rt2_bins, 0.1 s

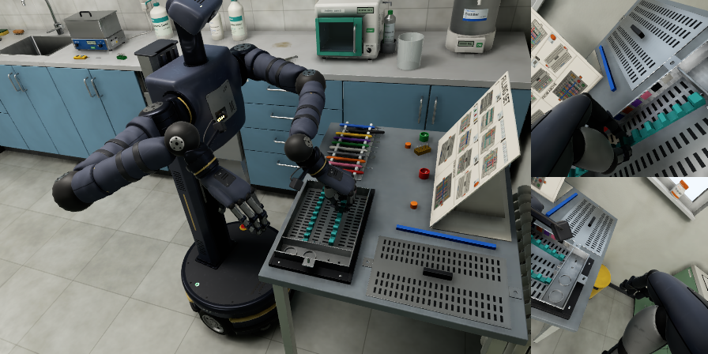R 461 -401 1082, 0 0 -100, 100 0 0, 96, tips 15 -12 123, 21 106 124, 4 106 125, -13 107 122, -28 104 102. L 592 -143 932, -2 12 -99, -98 -19 -1, 1, tips 15 -35 125, 16 -57 126, 7 -44 67, -10 -41 59, -22 -40 54. Base. Camera 913 -904 1707, -47 63 -61, 85 51 -13

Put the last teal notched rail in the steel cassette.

0 128 128 128 128 128 128 0 128 128 128 128 128 128 128 128 128 128 128 128 128 128 128 128 128 128 128 128 128 255 128 128 128 128 128 128 128 128 128 128 128 128 128 128 128 128 128 128
